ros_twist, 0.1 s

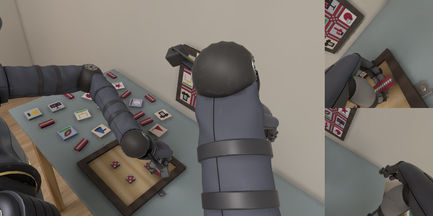R 437 -313 377, 0 0 -100, 100 0 0, 96, tips 15 -12 123, 21 106 124, 4 106 125, -13 107 122, -28 104 102. L 469 -76 37, -2 13 -99, -100 -8 0, 20, tips 15 -27 125, 23 -63 125, 7 -62 126, -9 -41 60, -21 -40 54. Camera 108 -479 721, 52 59 -62, 78 -62 7

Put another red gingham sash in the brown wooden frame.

right_twist: {linear: {x: 0.000, y: 0.000, z: 0.000}, angular: {x: 0.00, y: 0.00, z: 0.00}}
right_gripper: {position: 0.096}
right_thumb: {thumb_x: 0.000, thumb_y: 0.000, thumb_z: 0.000}
right_index: {index_x: 0.000, index_y: 0.000, index_z: 0.000}
right_middle: {middle_x: 0.000, middle_y: 0.000, middle_z: 0.000}
right_ring: {ring_x: 0.000, ring_y: 0.000, ring_z: 0.000}
right_little: {little_x: 0.000, little_y: 0.000, little_z: 0.000}
left_twist: {linear: {x: -0.004, y: -0.003, z: -0.033}, angular: {x: -0.04, y: 0.11, z: -0.08}}
left_gripper: {position: 0.005}
left_thumb: {thumb_x: 0.000, thumb_y: 0.000, thumb_z: 0.000}
left_index: {index_x: 0.000, index_y: 0.000, index_z: 0.000}
left_middle: {middle_x: 0.000, middle_y: 0.000, middle_z: 0.000}
left_ring: {ring_x: 0.000, ring_y: 0.000, ring_z: 0.000}
left_little: {little_x: 0.000, little_y: 0.000, little_z: 0.000}
